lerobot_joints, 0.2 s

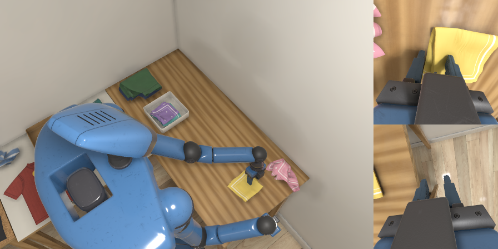R joints 34 6 119 14 -106 -27, 458 -411 856, 38 2 -92, -2 -100 -3, 34. L joints -37 51 39 9 -90 -54, 558 -186 817, -10 -13 -99, -100 2 9, 45. Torso joints 607. Base. Camera -26 -515 2378, 28 44 -85, 80 -60 -5
{"right_j1.pos": 34.2, "right_j2.pos": 5.6, "right_j3.pos": 118.7, "right_j4.pos": 13.8, "right_j5.pos": -105.7, "right_j6.pos": -26.6, "right_grip.pos": 36, "left_j1.pos": -36.8, "left_j2.pos": 51.4, "left_j3.pos": 38.6, "left_j4.pos": 9.2, "left_j5.pos": -90.0, "left_j6.pos": -53.8, "left_grip.pos": 48, "t1.pos": 607.2, "forward.pos": 0.0, "left.pos": 0.0, "turn_left.pos": 0.0}

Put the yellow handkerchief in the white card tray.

{"right_j1.pos": 34.3, "right_j2.pos": 5.6, "right_j3.pos": 118.8, "right_j4.pos": 13.9, "right_j5.pos": -105.8, "right_j6.pos": -26.6, "right_grip.pos": 36, "left_j1.pos": -37.2, "left_j2.pos": 49.4, "left_j3.pos": 42.1, "left_j4.pos": 9.7, "left_j5.pos": -91.7, "left_j6.pos": -53.2, "left_grip.pos": 22, "t1.pos": 607.1, "forward.pos": 0.0, "left.pos": -0.2, "turn_left.pos": 0.0}
